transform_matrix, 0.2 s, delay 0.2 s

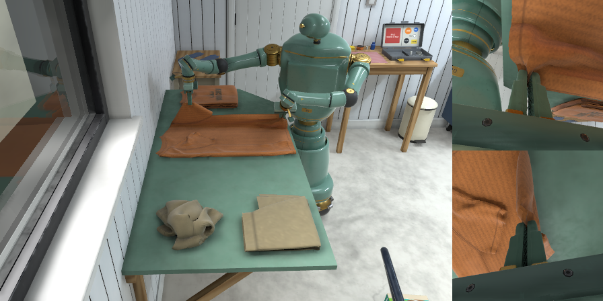R 537 -576 162, 0 0 -100, -94 -35 0, 3. L 379 -109 83, -57 -21 -79, 35 -94 0, 4. Base. Camera 2177 178 1039, -79 -27 -55, -32 95 0
right matrix: 0.351 -0.936 0.001 0.537 -0.936 -0.351 0.003 -0.576 -0.002 -0.002 -1.000 0.162; gripper: 0.003
left matrix: 0.744 0.346 -0.572 0.379 0.271 -0.938 -0.214 -0.109 -0.611 0.004 -0.791 0.083; gripper: 0.004
base: 0.000 0.000 0.000

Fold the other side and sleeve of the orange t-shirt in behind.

right matrix: 0.352 -0.936 0.005 0.552 -0.936 -0.352 -0.001 -0.571 0.003 -0.004 -1.000 0.165; gripper: 0.000
left matrix: 0.695 0.346 -0.630 0.386 0.255 -0.938 -0.233 -0.107 -0.672 0.001 -0.741 0.084
